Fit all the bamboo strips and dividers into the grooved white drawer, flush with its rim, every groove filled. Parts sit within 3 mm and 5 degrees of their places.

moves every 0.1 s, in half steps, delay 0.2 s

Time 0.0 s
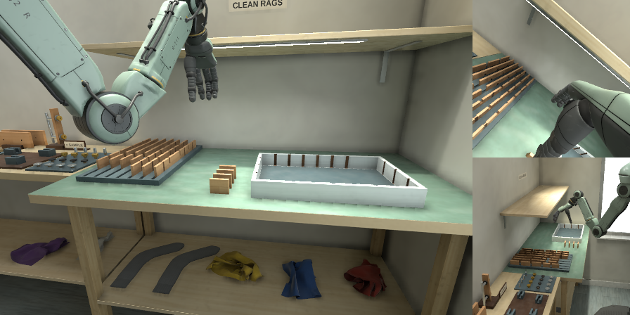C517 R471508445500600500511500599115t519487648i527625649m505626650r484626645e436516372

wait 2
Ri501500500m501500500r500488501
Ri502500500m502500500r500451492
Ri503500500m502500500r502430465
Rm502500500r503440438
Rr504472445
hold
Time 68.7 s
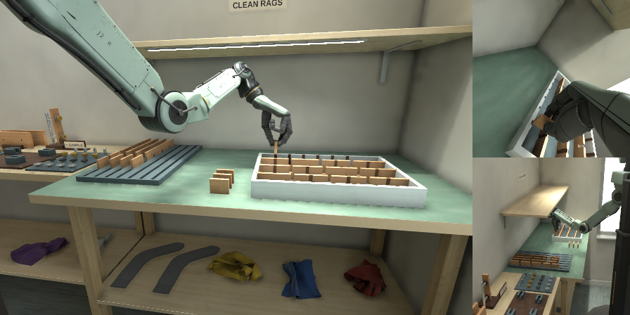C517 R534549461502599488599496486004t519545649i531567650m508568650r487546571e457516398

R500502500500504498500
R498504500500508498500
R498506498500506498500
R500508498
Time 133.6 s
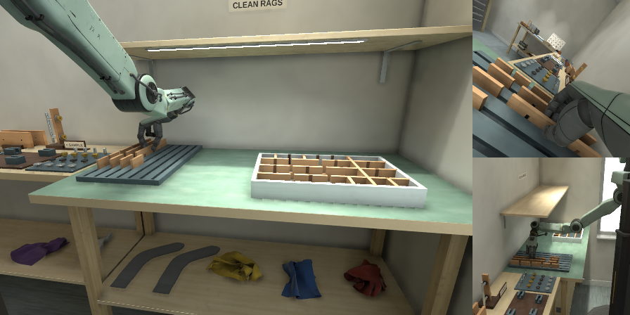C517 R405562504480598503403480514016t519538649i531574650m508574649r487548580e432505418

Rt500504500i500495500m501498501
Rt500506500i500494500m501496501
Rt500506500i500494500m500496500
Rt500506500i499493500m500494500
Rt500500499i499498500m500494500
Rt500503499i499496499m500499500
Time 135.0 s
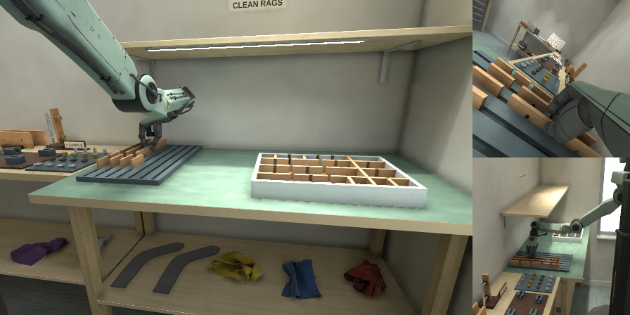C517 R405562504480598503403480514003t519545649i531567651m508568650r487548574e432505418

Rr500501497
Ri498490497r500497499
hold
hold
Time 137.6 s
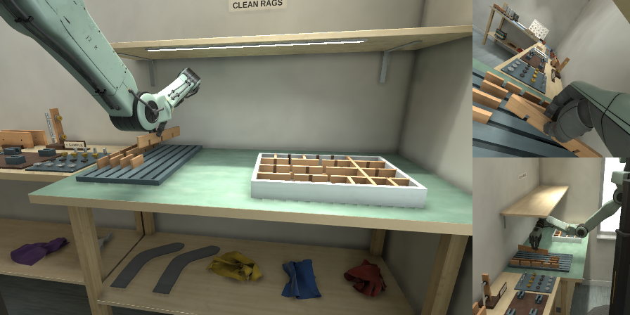C517 R418546497483598508411481541003t519545649i531567651m508568650r487546571e435516407

R586500459498556500500
R586500459498556498500
R588500459498558498500
R586500459498556498500
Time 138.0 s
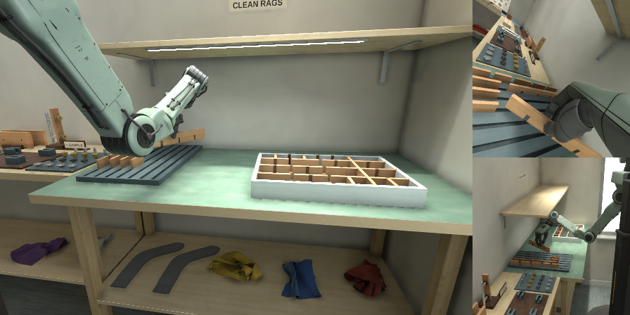C517 R437546488488598514436482575003t519545649i531567651m508568650r487546571e438528390

R586502459498556498500
R586502461498558498500
R586500461498558498500
R586500461496556498500
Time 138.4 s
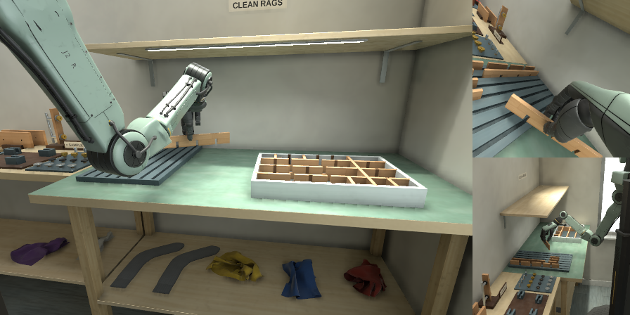C517 R456546479495599516475483595003t519545649i531567651m508568650r487546571e437535376

R586500461496556498500
R588500461498558498500
R588502461496558498500
R588500461496556498500
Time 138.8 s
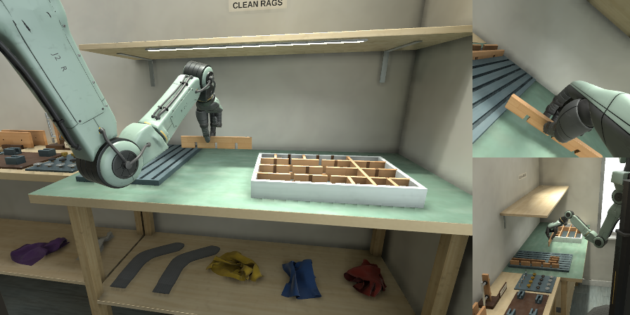C517 R476546470502599515518485597003t519545649i531567651m508568650r487546571e436538368

R587500463496556500500
R587502463498558500500
R587502463498558498500
R587500463496558498500
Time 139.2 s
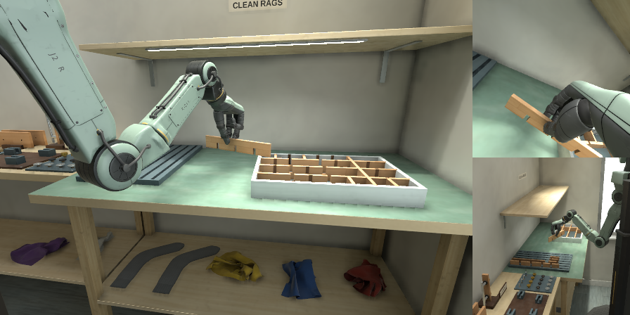C517 R495546461507599512558487580003t519545649i531567651m508568650r487546571e437538366

R587500463496558500500
R587500463496558500500
R587500463498556500500
R585500463498554500500
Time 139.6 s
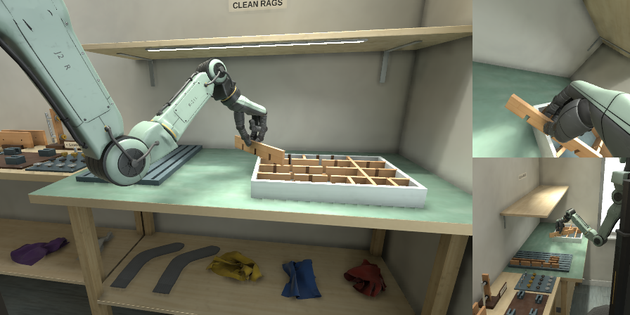C517 R515546452510599507588488547003t519545649i531567651m508568650r487546571e440537369

R581500465496554502500
R573500471496548500500
R561502476498540500500
R547504482498530500500
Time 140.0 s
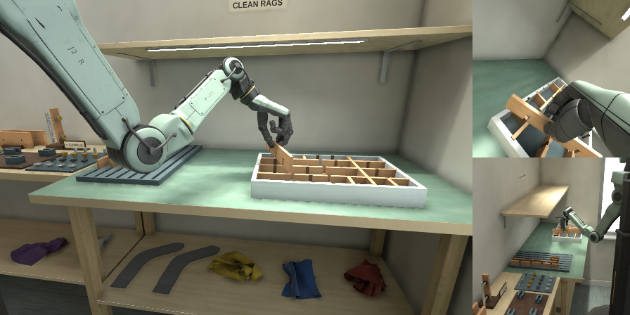C517 R533546443510599502599490507003t519545649i531567651m508568650r487546571e448532375

R535508485498522500500
R520508491498514500500
hold
hold
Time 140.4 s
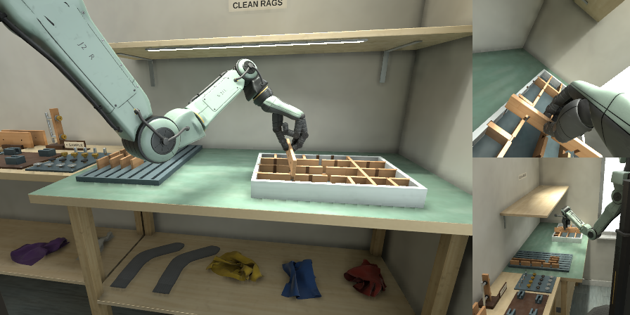C517 R543548439510600499599490486003t519545649i531567651m508568650r487546571e454528380

hold
R500506500500500494500
R500512500500502492500
R498512502500502494500
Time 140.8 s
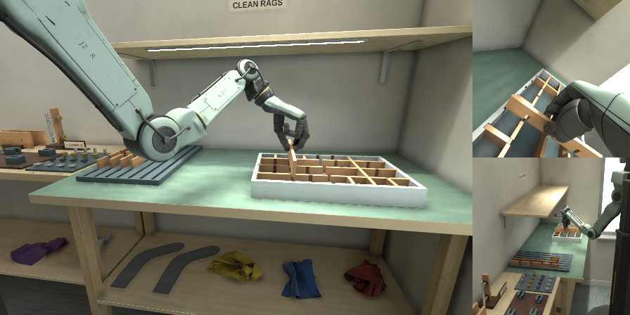C517 R543548439510599499598489485003t519545649i531567651m508568650r487546571e455528380

R500508502
R500508500
R500508500
R500510500
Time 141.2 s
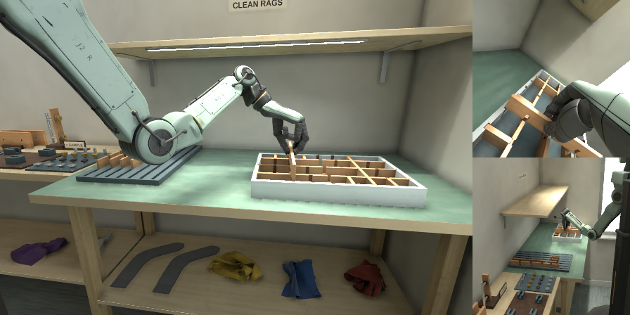C517 R543550439514599499598486484003t519545649i531567651m508568650r487546571e453529379

R500512500
hold
R500504500
hold
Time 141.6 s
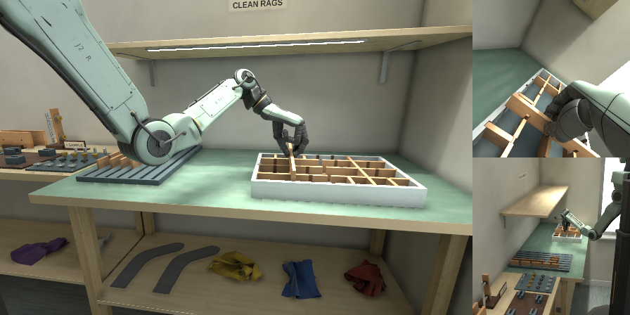C517 R543553439514599499598486484003t519545649i531567651m507568650r487546571e452529379

hold
R500500502496500500500
R500502502
R500502502496500502500
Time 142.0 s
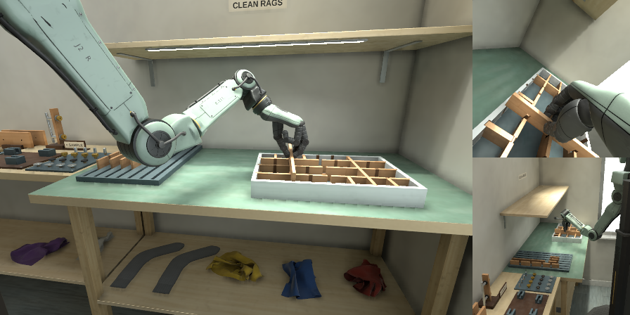C517 R543553439514599499598486484003t519545649i531567651m507568650r487546571e452530378

R500504502494500502500
hold
R500500502
hold
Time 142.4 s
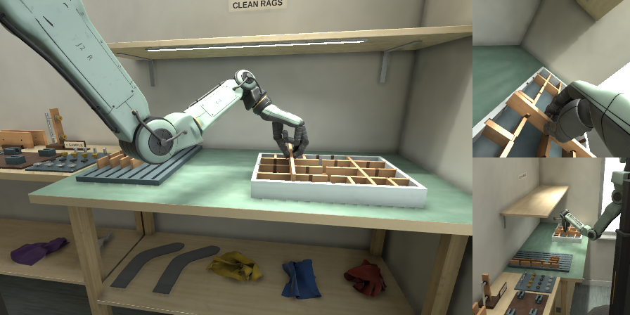C517 R543553439513599495598486484003t519545648i532568651m507568650r487546571e453529380

hold
R500486502
R500470502
R502464500
R500466498
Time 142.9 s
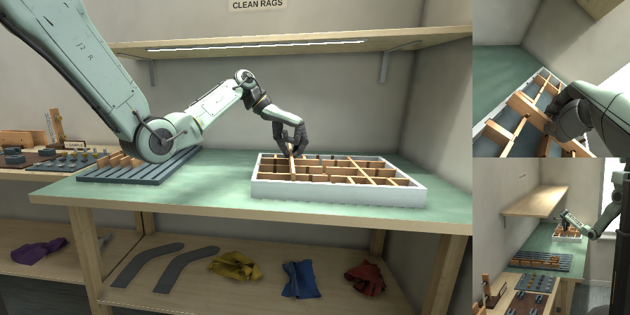C517 R543552439513599495598486484003t519546648i532568651m507568650r487546571e453529380

R500480498
hold
R500500500
hold
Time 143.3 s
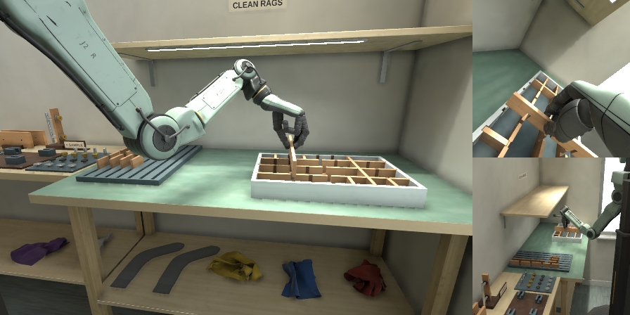C517 R543546439514599495598486484003t519546648i532568651m507568650r487546571e454527382

hold
R500506500498500502500
R500512500494500502500
R502514502494500502500
R502512502494500502500
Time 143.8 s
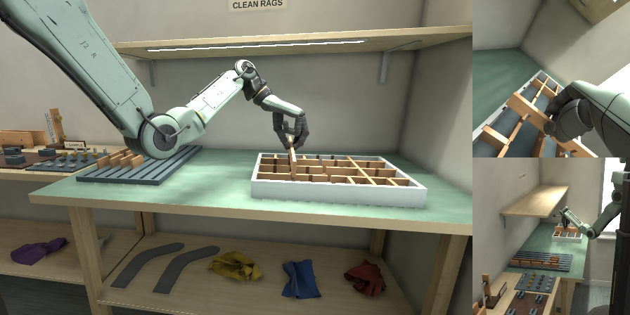C517 R543547439513599493598487484003t519546648i532568651m507568650r487546571e455527382

R500508500
R498506500
R498506500
R500506500
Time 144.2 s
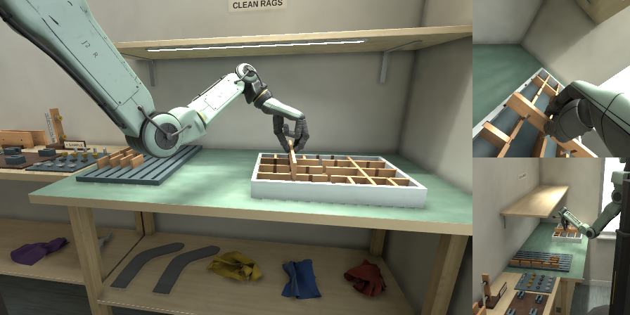C517 R544549439512599490598487485003t519546648i532568651m507568650r487546571e455526383

R500508500
R500510500
R500512500
R500512500
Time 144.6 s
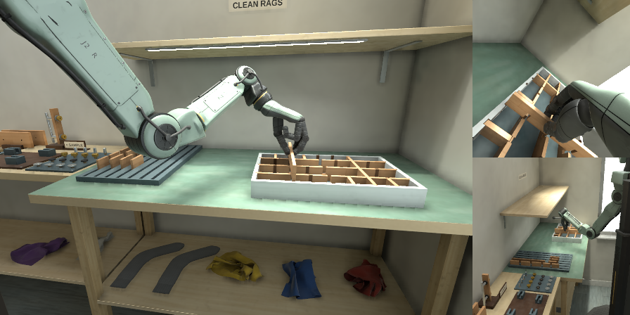C517 R543551439512599490598487485003t519546648i532568651m507568650r487546571e455527383

hold
hold
hold
R500508500
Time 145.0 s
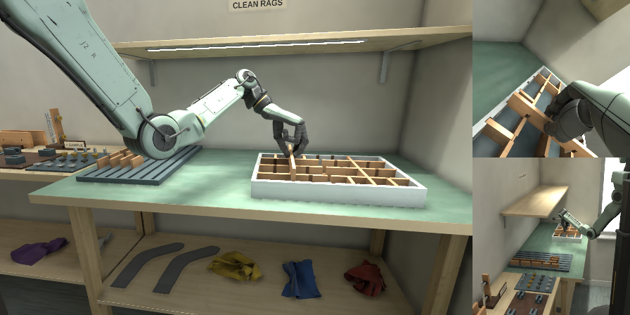C517 R543553439512599490598487485003t519546648i532568651m507568650r487546571e454527382

R500518500
R500524500
R500524500
R500524500
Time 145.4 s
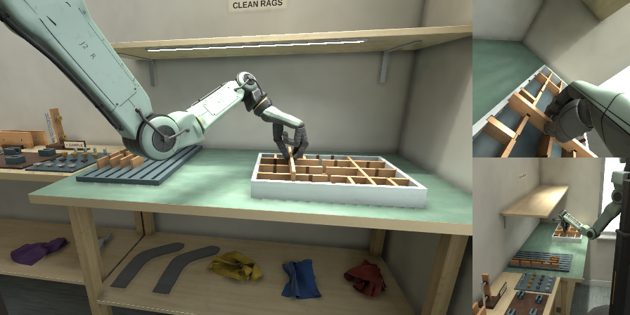C517 R543556439512599490598487485003t519546648i532568651m507568650r487546571e454527382

R500522500
R500518500
R500512500
R500506500
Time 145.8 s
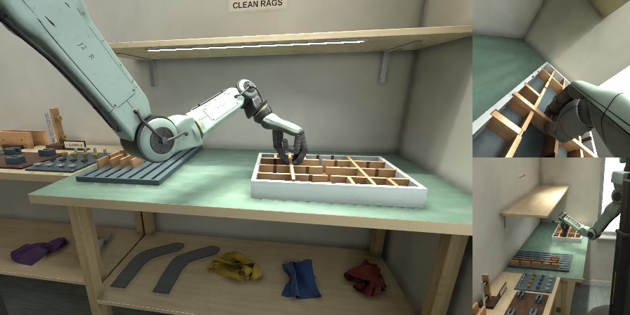C517 R544561439512599490598487485003t519546648i532568651m507568650r487546571e453528381

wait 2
R500500500t501510497i499495499m500495498
Rt501500500i500499500m500499500
R500498500t500499500i500501500m500501500
hold
Rt500500499i500501499m500501499
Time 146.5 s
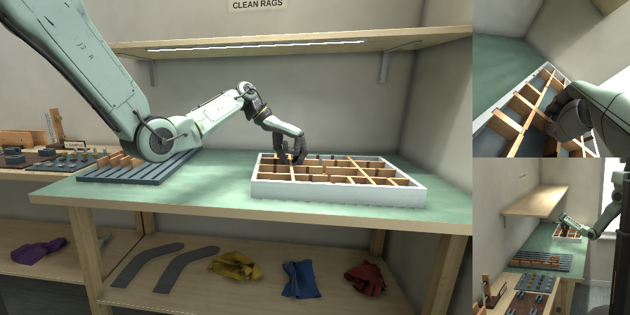C517 R544562439512599490598487485005t519544649i532568652m508569650r487546571e453528381

R500498500t500499500i500501500m500501500
R500494500t500496500i499505500m500505500
R500488500t500494500i499506499r500501505
R500470500t500496500i499504499m500503500
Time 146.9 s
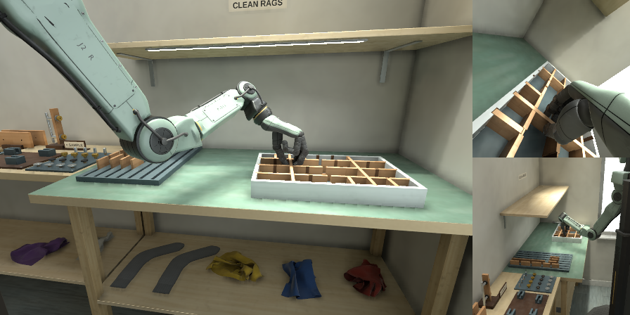C517 R544562439512599490598487485009t519543649i532570651m508571650r487546571e453528381

R496454502500498500500t501499500i500501499m501500500r500502507
R476454509500484500500i500499500
R449466518500470500500r500501504
R427480529500458500500m500499500
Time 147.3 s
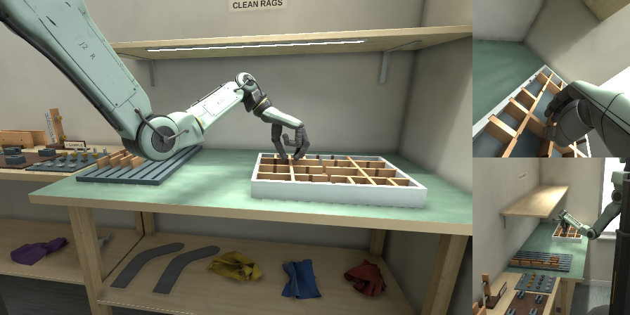C517 R543554440512599491598487487017t519538649i531574650m508574650r487547577e453528382

R413494537502448500500
R406500538502442500500
R406502538502442500500
R404502538502442500500
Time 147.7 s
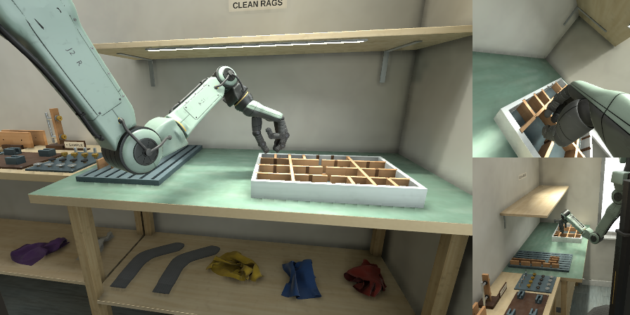C517 R526551447515599496597486521015t520539649i531574650m508573650r487548580e445533376

R404502538502442500500
R406502538502442502500
R406502540502442502500
R406502540504442502500
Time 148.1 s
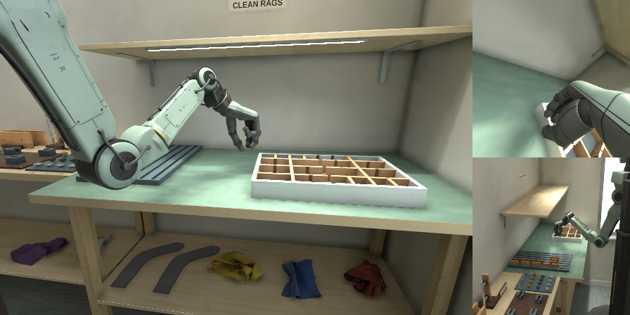C517 R505551456516599504578485561015t520539649i531574650m508573650r487548580e436538367

R406500538504442504500
R406502538502440504500
R408502541502440502500
R406500542502442504500
